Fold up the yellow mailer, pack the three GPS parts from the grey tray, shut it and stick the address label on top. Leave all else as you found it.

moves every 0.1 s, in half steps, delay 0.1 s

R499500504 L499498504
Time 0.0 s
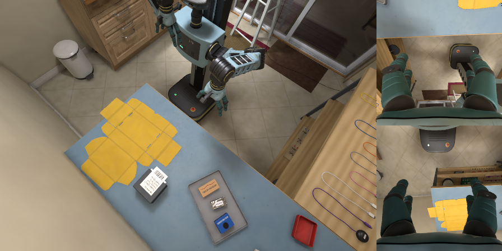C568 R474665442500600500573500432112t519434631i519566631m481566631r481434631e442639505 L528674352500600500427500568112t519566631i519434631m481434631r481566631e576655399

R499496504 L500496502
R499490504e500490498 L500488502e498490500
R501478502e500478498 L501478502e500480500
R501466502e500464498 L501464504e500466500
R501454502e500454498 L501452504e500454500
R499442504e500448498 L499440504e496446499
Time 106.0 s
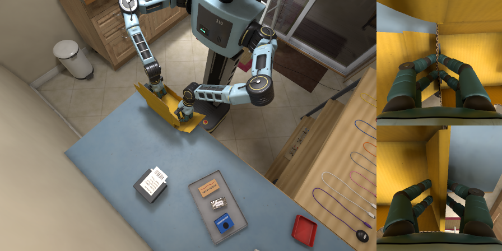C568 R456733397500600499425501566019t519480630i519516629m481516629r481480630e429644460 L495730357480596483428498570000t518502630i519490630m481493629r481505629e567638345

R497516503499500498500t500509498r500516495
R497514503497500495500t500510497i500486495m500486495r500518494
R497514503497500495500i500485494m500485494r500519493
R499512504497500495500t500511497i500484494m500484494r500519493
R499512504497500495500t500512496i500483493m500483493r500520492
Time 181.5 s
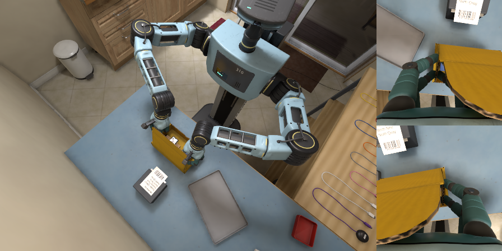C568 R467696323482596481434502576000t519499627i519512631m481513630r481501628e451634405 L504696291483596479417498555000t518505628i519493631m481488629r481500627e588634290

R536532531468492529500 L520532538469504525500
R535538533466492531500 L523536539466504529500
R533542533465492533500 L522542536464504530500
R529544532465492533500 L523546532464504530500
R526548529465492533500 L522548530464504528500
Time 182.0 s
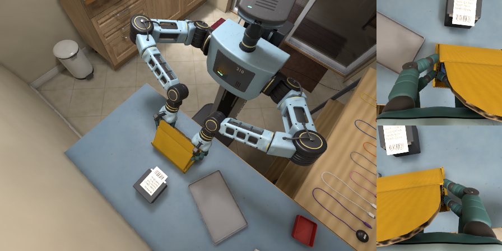C568 R471701329463585461432504573000t519499627i519511631m481513630r481501628e450634411 L509701297466584458419496558000t518506628i519494630m481488629r481500627e594634289

R524550527465492533500 L521552526466504529500
R522552526465494533500 L519554523466504529500
R519550523468494531500 L518552519467504527500
R515538516476496521500e505530470 L513540514477502519500m500533477r500468474e467532498
R510522509487496511500i500461470
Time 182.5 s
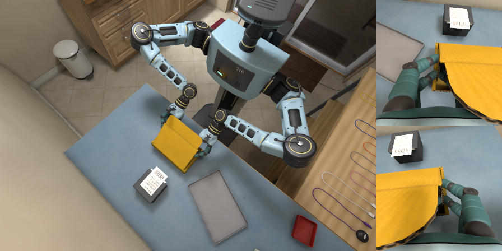C568 R475710334448562442429505570000t519497627i519509631m481513630r481501628e449640408 L513709301449562440421495561000t519507628i519495630m481491628r481503628e592640288

hold
L502508500500500498500
hold
Lt500481488i500538469m500532478r500467473
hold
Lt500490494i500522487m500518490r500481488
Lt501500500i500501500m500500499r500500501
Lt500502500i500498500m500498500r500502500
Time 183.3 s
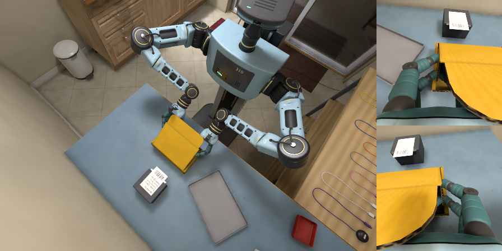C568 R475711335446558439428506569000t519497627i519509631m481513630r481501628e450642405 L514711302447558438421494562000t519507628i519494630m481490629r481503628e589642288

Lt500504500i500496500m500496500r500504500
Lt499512501i500485500m500489501r500514501
Lt500516502i500483499m500486501r500518501
Rt500519487i500462472r500530473 L500500500t500517503i500486500m500490502r500514502
Lt500514502i500494500m500496501r500508501
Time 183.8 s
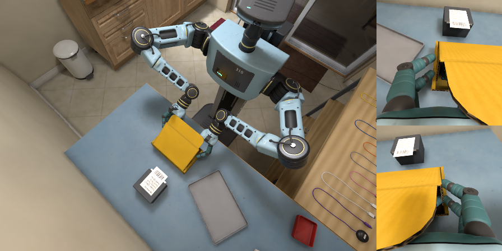C568 R475711335446558439428506569000t519497627i519509630m481513630r481501628e450642405 L514712302448559439421495562018t518517629i519483631m481481630r481514630e589643288

Lt500510501
Lr500502501
hold
Lt500500501
Lt500498500
Lt500497501
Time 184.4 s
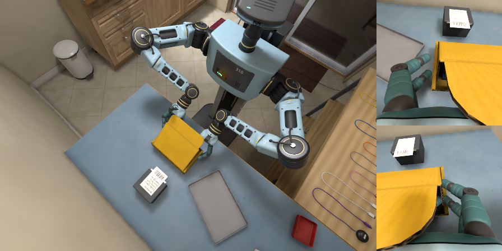C568 R475711335446558439428506569000t519497627i519509630m481513630r481501628e450642405 L514712302448559439422495562038t519531632i519477631m481477631r481523631e589643288

Lt500496500
Lt500496500
Lt500496500
Lt500496500
hold
Lt500497499
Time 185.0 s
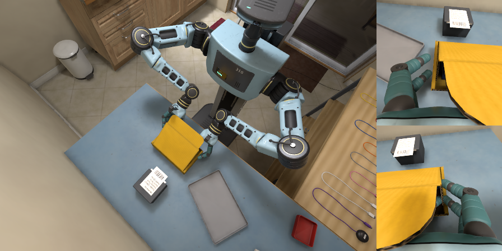C568 R475711335446558439428506569000t519497627i519509630m481513630r481501628e450642405 L514712302448559438421495562032t519525632i519477631m481477631r481523631e589643288

hold
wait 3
L508494510508500494500t500501500
L519486525519502480500
L530478536533504467500
Rt500520486i500462473r500531472 L535474542539506458500t500501500
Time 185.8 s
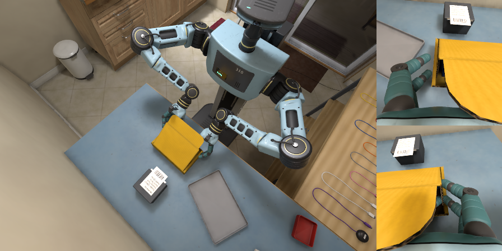C568 R475711335446558439428506569000t519497627i519509630m481513630r481501628e450642405 L515711304451565442421496562031t519524631i519477631m481477631r481523631e590642288

L542476529541506457500t500499500
L552478507541506459500
L563482476540504464500
L572486448534502471500
L573490438530500477500
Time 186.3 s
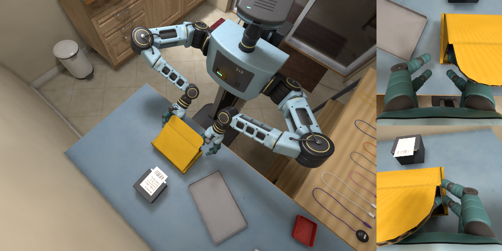C568 R476711335446558439428506569000t519497627i519509630m481513630r481501628e450642405 L525708306470588464423501564030t519523631i519477631m481477631r481523631e601636288

L566492440523500481500t500499501e594510511
L548494456518500486500t500500501
Ri499463474 L528496476
L513498489
hold
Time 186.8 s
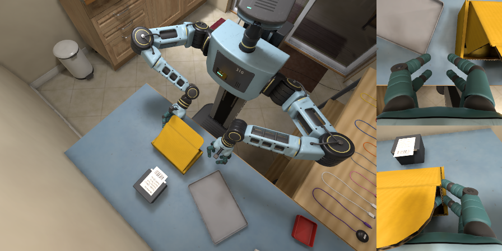C568 R476711335446558439428506569000t519497627i519509630m481513630r481501628e450642405 L536706297480595476424500565030t519523632i519477631m481477631r481523631e619638290

L502500500t500500499
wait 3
L500500502
hold
L498500501
hold
hold
